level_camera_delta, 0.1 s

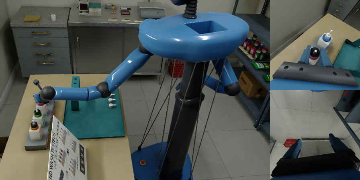R 454 1143 1676, -22 85 47, -90 0 -43, 94. L -512 1000 1257, -47 65 60, 79 0 62, 32. Base. Camera 1160, 4 58 81, 100 -7 0

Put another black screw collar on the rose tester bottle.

R500500500 L500500500500500500516 B500500500
